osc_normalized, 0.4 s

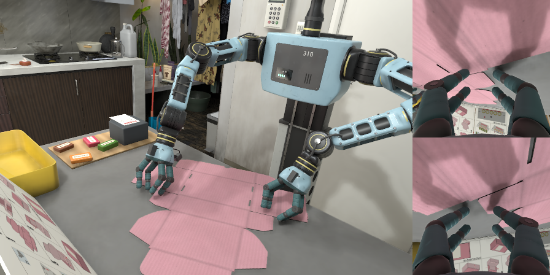R 684 -129 848, 53 16 -83, -8 99 14, 39, tips 18 -27 131, 19 28 131, -19 28 131, -19 -28 131. L 494 187 848, 52 -18 -84, 11 98 -14, 38, tips 18 27 130, 19 -28 131, -19 -28 131, -19 28 131. Base. Camera 1119 432 1334, -70 -58 -40, -66 74 8

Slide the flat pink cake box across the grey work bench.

[-0.171, -0.077, 0.022, 0.000, 0.000, 0.000, 0.25, 0.003, -0.007, 0.002, 0.000, 0.000, 0.000, 0.000, 0.000, 0.000, 0.000, 0.000, 0.000, -0.032, -0.018, 0.025, 0.000, 0.000, 0.000, 0.27, 0.007, 0.004, 0.001, 0.000, 0.000, 0.000, 0.000, 0.000, 0.000, 0.000, 0.000, 0.000, 0.000, 0.000, 0.000]
